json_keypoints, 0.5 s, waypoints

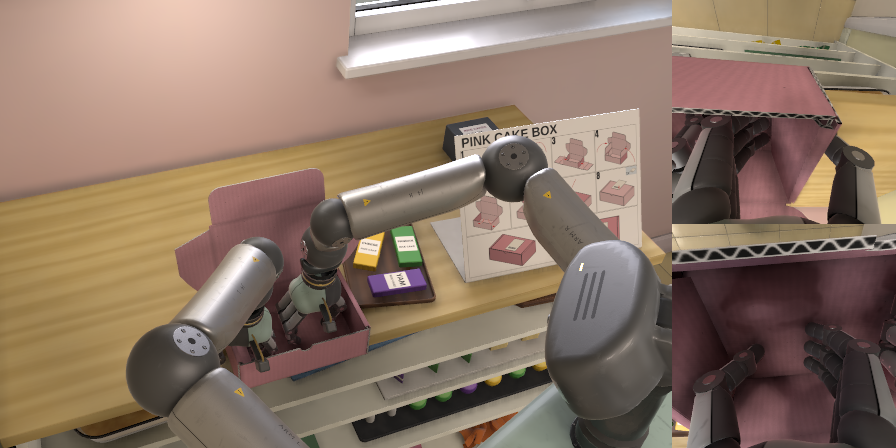R 616 -62 882, 15 0 -99, 31 95 5, 46, tips 0 -32 144, 23 32 146, 0 31 147, -23 31 146. L 637 78 889, 24 -5 -97, 32 95 3, 45, tips 0 38 147, 23 -19 146, 0 -25 146, -23 -24 147. Base. Camera -64 493 1920, 56 -50 -67, -64 -76 3
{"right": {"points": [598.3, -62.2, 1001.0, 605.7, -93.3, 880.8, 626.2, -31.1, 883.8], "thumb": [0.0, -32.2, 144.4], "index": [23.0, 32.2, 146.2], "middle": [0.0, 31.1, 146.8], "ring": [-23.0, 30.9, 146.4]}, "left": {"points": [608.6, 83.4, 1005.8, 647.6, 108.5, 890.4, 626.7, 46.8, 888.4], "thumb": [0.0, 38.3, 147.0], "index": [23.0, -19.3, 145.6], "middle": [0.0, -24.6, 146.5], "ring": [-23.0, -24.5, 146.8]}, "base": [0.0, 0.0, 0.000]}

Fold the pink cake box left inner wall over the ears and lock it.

{"right": {"points": [594.7, -60.2, 989.2, 602.9, -93.8, 869.6, 623.6, -30.6, 871.7], "thumb": [0.0, -33.5, 144.8], "index": [23.0, 43.2, 149.3], "middle": [0.0, 31.2, 146.7], "ring": [-23.0, 31.2, 146.5]}, "left": {"points": [608.7, 82.3, 1001.9, 643.4, 96.5, 886.2, 630.8, 58.8, 884.6], "thumb": [0.0, 20.1, 143.1], "index": [23.0, -19.5, 146.2], "middle": [0.0, -24.5, 146.5], "ring": [-23.0, -24.4, 146.8]}, "base": [-0.1, 0.2, 0.000]}
